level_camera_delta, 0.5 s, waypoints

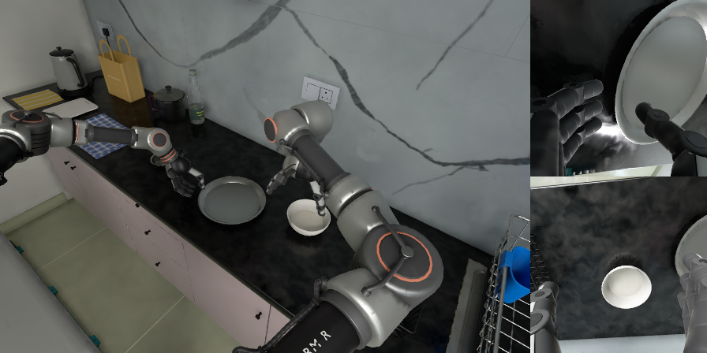R 116 544 552, 0 100 0, -80 0 60, 126, tips 0 -75 145, 23 74 147, 0 74 147, -23 74 147. L -218 766 804, 50 87 -6, 86 -50 -11, 35, tips 0 27 145, 23 -25 147, 0 -25 147, -23 -25 147. Camera 817, 4 65 76, 100 -6 0

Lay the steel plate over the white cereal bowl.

R500500500 L514522499500500500483t500491500i500509500m500509500r500509500
